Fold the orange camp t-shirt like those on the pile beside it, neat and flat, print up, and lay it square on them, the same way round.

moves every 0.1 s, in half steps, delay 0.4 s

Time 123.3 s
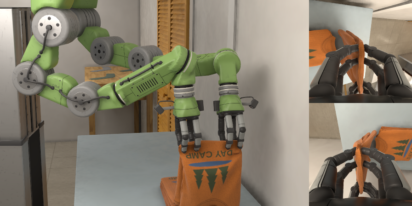C512 R525603561510599491482511598003t519489645i518508643m482510645r482489645e447570576 L557603567505594466516466407003t518511645i518492643m482492644r482511645e491547633

hold
R498498503
hold
hold
hold
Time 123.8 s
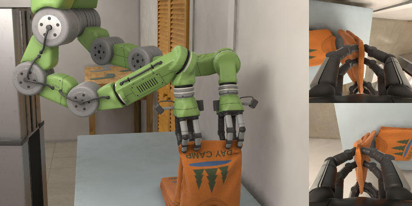C512 R524603561510599491482511598003t519489645i518508643m482510645r482489645e447570576 L557603567505594466516466407003t518511645i518492643m482492644r482511645e491547633

hold
R496500505 L497502508
R495504509 L496504512
R496506515 L495506514
R495508516 L493508515
R494510518 L494512518
R494512521 L494510521
R493510525 L493510525
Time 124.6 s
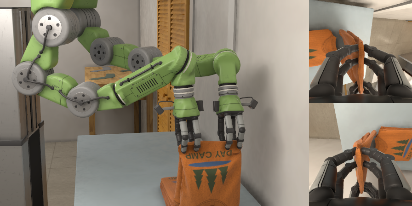C512 R524604562510599491482511598003t519489645i518508643m482510645r482489645e447570577 L557604568505594466516466407003t518511645i518492643m482492644r482511645e490549634

R492512529 L492514529
R493510532 L492512534
R492508537501500498500 L491510538
R489508540503500500500 L491506541502500501500
R489506544 L490504543
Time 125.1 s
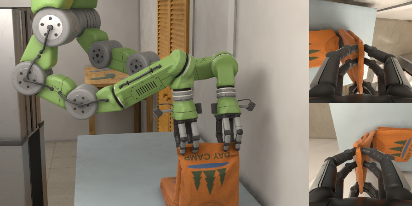C512 R523607567510599491482511598003t519489645i518508643m482510645r482489645e445573578 L556607573505594466516466407003t518511645i518492643m482492644r482511645e489554638

R490504545502500501500 L489504547502498501500
R489504547503500500500 L488506549503500502500
R489504547503500500500 L489504547
R489506547 L490504545503500500500
R490506543502500501500 L490506543
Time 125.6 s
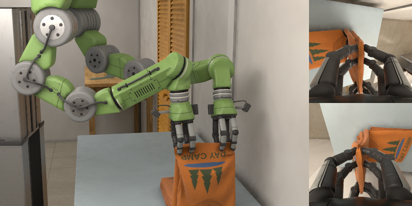C512 R522609577510599492482510598003t519489645i518508643m482510645r482489645e443575580 L554610583505594467517466407003t518511645i518492643m482492644r482511645e485561644

R491506538504500501500 L492508539503500500500
R492508534 L492508534
R493508532 L492508529502500501500
R492510527 L492510527
R493510522 L494510524502500501500
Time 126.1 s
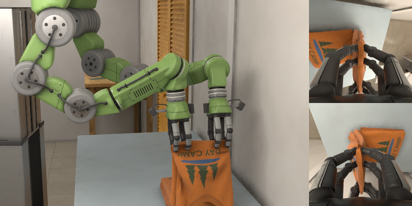C512 R519611589509599494482508598003t519489645i518508643m482510645r482489645e442576581 L552611595504595469517468407003t518511645i518492643m482492644r482511645e482566650

R494508518503500500500 L494508521
R495506516 L495506516502500501500
R496504515 L495506514
R496504512 L496506512
hold
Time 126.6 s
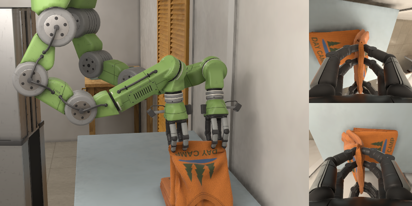C512 R518614596509599495482506598003t519489645i518508643m482510645r482489645e442578582 L551614601504595470517470406003t518511645i518492643m482492644r482511645e480569653

R498500503 L498498503501500498500
hold
hold
hold
hold
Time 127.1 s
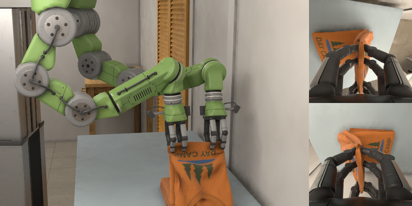C512 R518615598509600496482505598003t519489645i518508643m482510645r482489645e442579583 L551616604503595471517470406003t518511645i518492643m482492644r482511645e479570654

hold
L498500499
hold
hold
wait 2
L498498503
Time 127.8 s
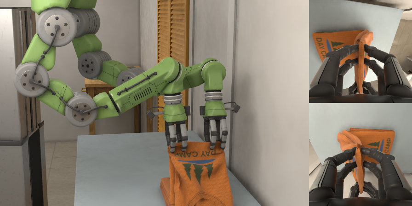C512 R518615598509600496482505598003t519489645i518508643m482510645r482489645e442579583 L551616604504596471517471406003t518511645i518492643m482492644r482511645e479570654

R498500503 L496500505
R497502508 L497502508
R496504512 L496504512
R495506514 L496506515
R495508516502500501500 L495508516502500501500
R494510518 L495508516
R494512521503500500500 L494510521
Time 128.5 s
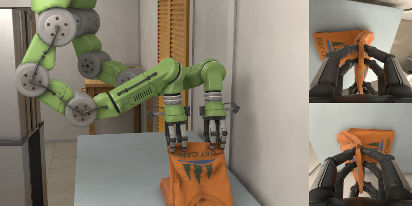C512 R518616599509600496482505598003t519489645i518508643m482510645r482489645e442579583 L550616605504596471517471406003t518511645i518492643m482492644r482511645e479570655

R494514524 L494514524503500500500
R493516525503500500500 L492518527
R492518527 L492520529
R491522531503498500500 L493522532503500500500
R492524534 L493524532504500501500
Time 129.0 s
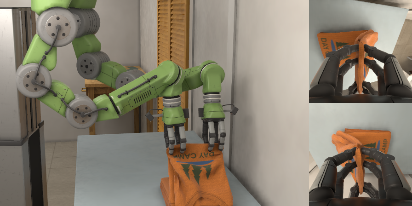C512 R517619604509600498482504598003t519489645i518508643m482510645r482489645e441581584 L549619610503596472517472405003t518511645i518492643m482492644r482511645e477572657

R492528534503500500500 L492528534
R492530534 L492532534
R492532534 L492532534503500500500
R492534534502500501500 L492534534504500501500
R493532532503500500500 L493532532
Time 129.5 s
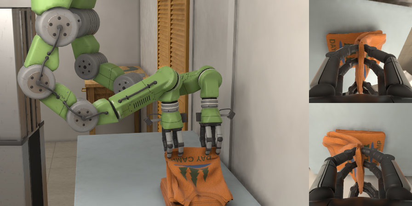C512 R515626612508600500482502598003t519489645i518508643m482510645r482489645e441585585 L548626618503597475517474405003t518511645i518492643m482492644r482511645e474575661

R492532529503500500500 L492532529503500500500
R492532527e498502503 L492532527503500500500
R492530524e499500504 L493530525
R493526522503498500500 L493528522503500500500
R495526519 L493526519
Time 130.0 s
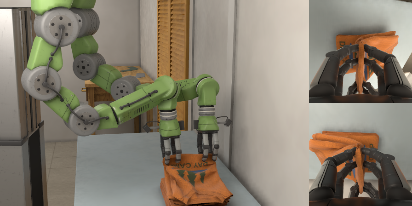C512 R514635621508600501482501598003t519489645i518508643m482510645r482489645e441588586 L547635626502597477517477404003t518511645i518492643m482492644r482511645e471579664

R495522516 L495522516
R495520514 L496520515
R496516512503500500500 L496516512
R497514510 L497514510
R495512509 L497512508503498500500
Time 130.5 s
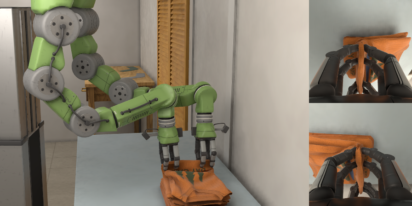C512 R513642626507600502482500598003t519489645i518508643m482510645r482489645e442589587 L545642632502598478517478404003t518511645i518492643m482492644r482511645e469581666

R497510508 L497510508
R496508505 L496508505
L498504503
hold
hold
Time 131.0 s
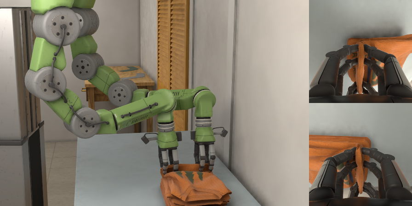C512 R512646629507600503482499598003t519489645i518508643m482510645r482489645e442590588 L545646635502598479518479404003t518511645i518491643m482492644r482511645e469582667

hold
hold
hold
R498500499
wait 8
R499498502503500500500r500536477 L499498502502500501500t500476486i500531481m500532480r500465478
R497496500504500501500t500521488i500472483m500468481r500533480 L498498503t500478488i500528484m500528483r500469481
R496496502504500501500t500517492i500477488m500474486r500527485 L496498505504500501500t500483492i500521490m500522489r500475487
R496496505504500501500t500515493i500480490m500476488r500524487 L496498505504500501500t500486494i500518492m500519491r500478490
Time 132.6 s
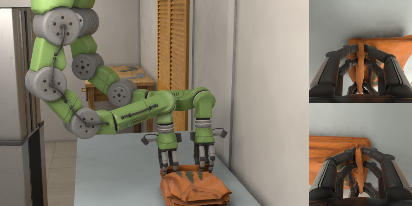C512 R512647629507600503482498598003t519489645i518508643m482510645r482489645e441590588 L545647635503598479518479404004t518511645i518491643m482492644r482511645e469583667

R497498508504500501500t500511496i500486494m500482492r500518492 L498498506504500501500t500490496i500513495m500513494r500484493
R497498508504500501500t500501499i500499500m500496498r500504498 L497498508504500501500t500498499i500502499m500502499r500496498
R498498506504500501500t500494501i500509502m500506501r500494501 L497498508504500501500t500506501i500492502m500492502r500506501
R498496506506500499500i500508502 L497498508504500501500t500505501i500493502r500505501
R498496506506500499500t500491501i500513502m500510501r500490501 L498498506504500501500t500509501i500489502m500488502r500510501
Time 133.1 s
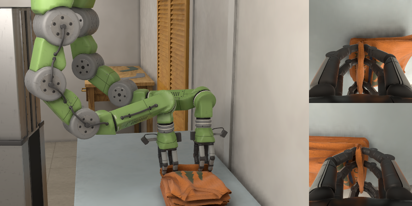C512 R512646630507600507482494598004t519489645i518508644m482511645r482489645e441590587 L545647636501598482518482403005t518512646i518491644m482491645r482512646e469582667

R498496506504500501500t500495501i500507501m500506500r500493500 L496498505504500501500t500504500i500495501m500495501r500505501
R498496506504500501500t500494500i500507500m500507500r500493500 L496498505506500499500t500506500i500493500m500493500r500507500
R497496508504500501500t500498500i500502500m500502500r500498500 L497498508506500499500t500502500i500498500m500499500r500502500
R495498506504500501500t500495500i500505500m500505500r500496500 L498498506504500501500t500506500i500494500m500495500r500506500
R496498505504500501500t500497500i500503500m500503500 L498498506504500501500t500502500i500498500m500498500r500502500
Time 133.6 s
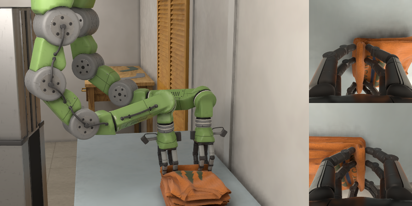C512 R512646632506599511482490598026t519479646i518521647m482521647r482479647e441590587 L544646638501599486518486403025t518520647i518480647m482480647r482520647e469582667

R496496505506500502500t500494500i500506500m500506500r500494500 L497498508504500501500t500506500i500494500m500494500r500506500
R498496506507500501500t500498500i500502500m500502500r500497500 L495498506504500501500t500502500i500498500m500498500r500502500
R498496506t500495500i500505500m500505500r500495500 L496496505504500501500t500506500i500494500m500493500r500507500
R496496505504500501500i500504500m500504500r500496500 L498496506504500501500
R496496505
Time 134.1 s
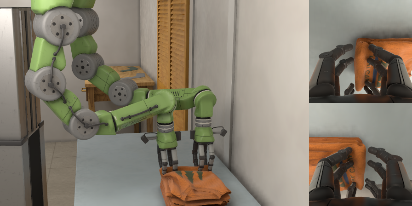C512 R511645634505599515482486597037t519473646i518526647m482526647r482474647e441591587 L544646640500600490518490402036t518526647i518475647m482475647r482525647e469581666

hold
hold
hold
R498496499t500499500i500501500m500501500r500499500 L497496500t500501500i500498500m500499500r500501500
R498492499t500497500i500503500m500503500r500497500 L497492500t500502500i500497500m500498500r500502500
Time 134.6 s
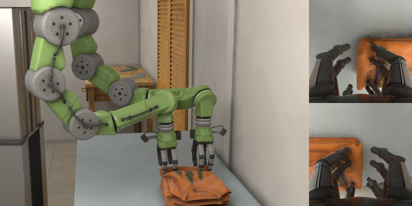C512 R511644635504598518482483597047t519469646i518532647m482532647r482468647e441591587 L544646641500600493518493402047t518532647i518469647m482468647r482532647e470581666

R497490500498500499500 L497488500t500502500r500503500
R497488500 L498486499t500502500
R498486499t500497500i500503500m500503500r500497500 L498486499t500503500i500497500m500497500r500503500
R498486499i500503500 L497486498
R497484498497500500500t500496500i500504500m500504500r500496500 L497482498t500504500i500495500m500495500r500504500
R497482498 L498480496502500501500t500502500i500498500m500498500r500502500
R498478496t500495500i500506500m500506500r500494500 L498478496t500506500i500494500m500494500r500506500
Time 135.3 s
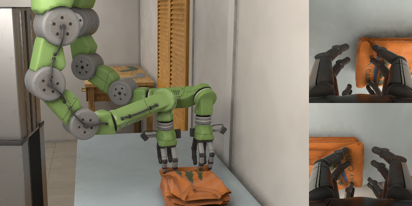C512 R511642635505598518482483597052t519466646i518534647m482534647r482466647e441590587 L544644641500600493518493402052t518534647i518466647m482466647r482534647e469580666

R498476493498500499500t500498500i500503500m500503500r500497500 L499476494503500500500t500502500i500498500m500498500r500503500
R498472493t500493500i500507500m500507500r500493500 L499472494t500507500i500493500m500493500r500507500
R498470493497500500500t500497500i500502500m500502500r500498500 L499470492t500502500i500498500m500497500r500503500
R497470490496500499500t500493500i500507500m500507500r500493500 L499468489t500507500i500493500m500493500r500507500
R498470486494500501500t500498500i500503500m500503500r500497500 L500466487t500502500i500497500m500497500r500503500
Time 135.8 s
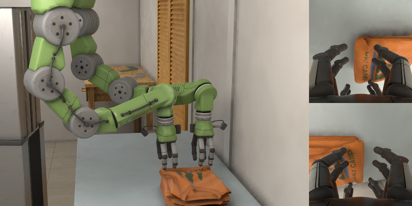C512 R511638634505598517482485597064t519460646i518540647m482540647r482460647e441589587 L544639640499600493518494402064t518540647i518461647m482461647r482539647e470579666

R499468482494500501500t500493500i500508500m500508500r500492500 L501466483t500507500i500492500m500492500r500507500
R500468477494500501500t500498500i500503500m500503500r500497500 L503466477503500500500t500503500i500497500m500497500r500503500
R501468473494500501500t500493500i500507500m500507500r500493500 L502466471t500507500i500493500m500493500r500508500
R502470468t500498500i500502500m500502500r500498500 L503466467t500502500i500497500m500497500r500503500
R501472466494500501500t500493500i500507500m500507500r500493500 L504468465t500507500i500493500m500493500r500507500
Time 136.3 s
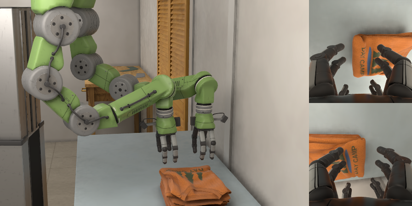C512 R511630631505599514482488598077t519454646i518546647m482546647r482454647e442587587 L544631638500600494518494402076t518546647i518454647m482454647r482546647e471576664

R501472463t500499500i500501500m500501500r500499500 L504470462t500502500i500498500m500498500r500502500
R501472463494500501500t500494500i500506500m500506500r500494500 L504470462501500498500t500506500i500493500m500494500r500506500
R500476464t500499500i500501500m500502500r500499500 L504474465t500501499i500498499m500498499r500502499
R500478467496500499500t500494500i500507500m500507500r500493500 L503476467t500506499i500493499m500493499r500507499
R503480470496500499500t500499500i500502500m500502500r500498500 L503478470t500502500i500498500m500498500r500502500
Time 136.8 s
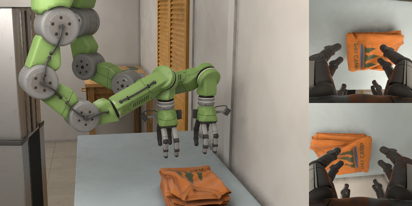C512 R511622623505599509482492598092t519446647i518554647m482554647r482446647e441583586 L545623630500600495518496402092t518554647i518446647m482446647r482554647e474571659

R501484473t500494500i500507500m500506500r500493500 L502480471t500507500i500493500m500493500r500507500
R501486476497500500500t500498500i500502500m500502500r500498500 L502482474t500501500i500499500m500499500r500501500
R500488477t500493500i500507500m500507500r500493500 L502486478t500505500i500495500m500495500r500505500
R500488480497500500500t500498500i500502500m500502500r500498500 L502486481t500501500i500499500m500499500r500501500
R499490484t499494500i500506500m500506500r500494500 L499490484t500507500i500494500m500493500r500507500
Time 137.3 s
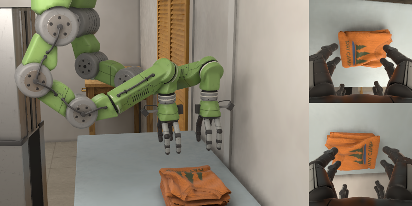C512 R512616614505600506482495598102t519441647i518559647m482559647r482441647e441580584 L547617621500600496518496402104t518560646i518440647m482440647r482560646e478567655

R500492487497500500500t499491500i500509499m500509499r500491499 L500490487t500510500i500490500m500490500r500510500
R499494492t500493500 L498494493
Rt500495500m500505500
Rr500499500
L499498502
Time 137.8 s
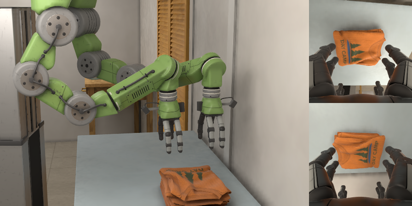C512 R512614609505600505482496598118t518433647i518567647m482567647r482433647e440578583 L547614615500600496518496402118t518567647i518433647m482433647r482567646e479565652

hold
hold
R499500502500504500500t500501500i500499501m500499500 L496498505
R500500503500506500500t500502500i500498501m500498500r500502501 L494498511
R500500503499508502500t500504501i500493502m500494502r500507502 L495498514
R501500506499510502500t500501500i500498500m500499500r500503500 L495498516
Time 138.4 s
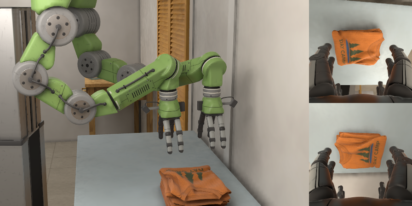C512 R513613608505600504482497598126t518426647i518574646m482574647r482426646e440577583 L548613614500600496518496402126t518574646i518426647m482426647r482574646e480564652

R501500506500510500500t500503501i500495502m500495502r500505502 L494496518498500499500
R502500504500510500500t500510502i500487503m500486503r500513503 L494496518
R502500504500512500500t500502499i500499499m500499499r500500499 L493498519
R504502505499514502500t500504501i500492501m500493501r500508501 L491496521498502499500
R504502505499516502500t500497498i500506497m500507497r500494497 L490498525
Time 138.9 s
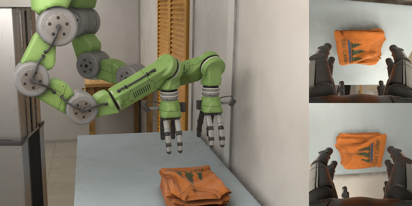C512 R513614608504600504490497599125t518429647i518570648m482570648r482431647e442578584 L547613618501600495518495402126t518574646i518426647m482426647r482574646e478565654

R504502508499518502500t500501500i500499500m500500499r500501500 L492496527497500500500
R504504508500520500500t500512502i500484502m500484502r500516502e509498505 L491496531
R505506509500520500500t500504499i500499499m500499499r500502499e511498506 L490496533
R505508509500522503500t500502498i500502498m500501498e514500505 L489494534498500499500
R507508510500524503500t500500499i500502499m500501499r500498499e517504508 L487496536496502499500
